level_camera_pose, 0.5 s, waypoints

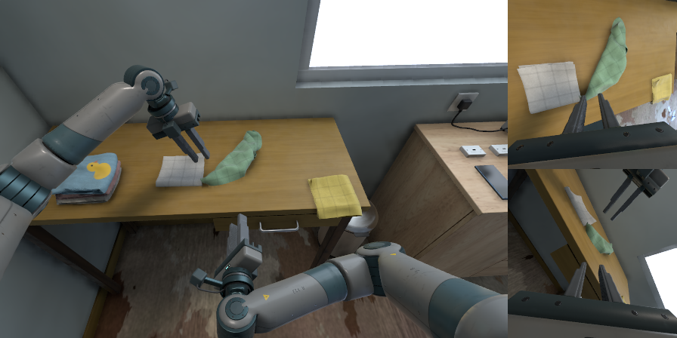R -42 610 332, -4 33 94, 57 -77 30, 30. L -161 540 523, 34 94 2, 94 -34 5, 28. Base. Head -3 49. Camera 1488, 0 75 66, 100 0 0
R489652333496533594557423530030 L460635381534594502594466505028 B500500500 E500500

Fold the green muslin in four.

R490652334496534594562427529030 L457636381531595501595469505043
